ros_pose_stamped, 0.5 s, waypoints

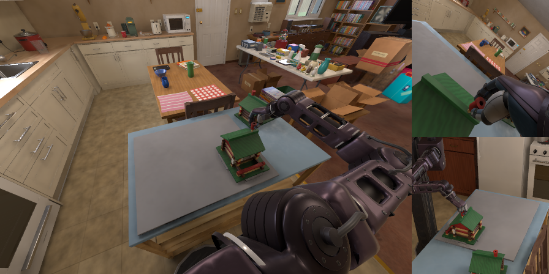R 320 -539 1032, 4 2 -100, 94 -34 3, 13, tips 13 27 104, 20 53 105, 5 53 105, -9 36 47, -18 35 43. Base. Head -42 45. Camera 110 -58 1441, 52 -47 -71, -67 -75 0
pose: {position: {x: 0.3202, y: -0.5390, z: 1.0319}, orientation: {x: 0.818, y: 0.575, z: 0.020, w: 0.003}}
gripper: {position: 0.0128}
thumb: {thumb_x: 0.0128, thumb_y: 0.0274, thumb_z: 0.1042}
index: {index_x: 0.0199, index_y: 0.0530, index_z: 0.1050}
middle: {middle_x: 0.0050, middle_y: 0.0528, middle_z: 0.1046}
ring: {ring_x: -0.0086, ring_y: 0.0359, ring_z: 0.0469}
little: {little_x: -0.0184, little_y: 0.0354, little_z: 0.0427}
base: {forward: 0.0000, left: 0.0000, turn_left: 0.000}
head: {pan: -0.729, tilt: 0.792}

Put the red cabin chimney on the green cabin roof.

pose: {position: {x: 0.3196, y: -0.5388, z: 1.0153}, orientation: {x: 0.818, y: 0.575, z: 0.028, w: 0.001}}
gripper: {position: 0.0000}
thumb: {thumb_x: 0.0142, thumb_y: 0.0386, thumb_z: 0.1009}
index: {index_x: 0.0189, index_y: 0.0469, index_z: 0.1031}
middle: {middle_x: 0.0051, middle_y: 0.0485, middle_z: 0.1031}
ring: {ring_x: -0.0089, ring_y: 0.0352, ring_z: 0.0475}
little: {little_x: -0.0181, little_y: 0.0354, little_z: 0.0428}
base: {forward: 0.0000, left: 0.0001, turn_left: 0.000}
head: {pan: -0.731, tilt: 0.791}
